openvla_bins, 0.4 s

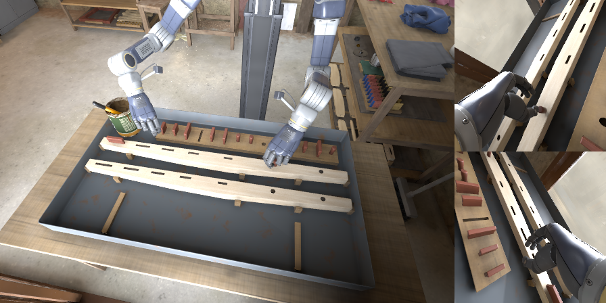R -271 -87 855, 1 61 79, 48 70 -54, 22, tips 15 28 124, 23 65 125, 7 65 125, -10 41 63, -22 40 57. L 157 25 768, -1 61 79, 71 -55 44, 26, tips 15 -26 124, 24 -67 125, 6 -67 125, -10 -40 66, -21 -39 60. Base. Camera 744, -1 -59 -80

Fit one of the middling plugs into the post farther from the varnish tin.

213 118 134 128 74 56 58 128 128 129 128 128 128 128 128 128 128 128 129 128 128 129 128 128 128 128 128 128 69 128 128 128 128 128 128 128 128 128 128 128 128 128 128 128 128 128 128
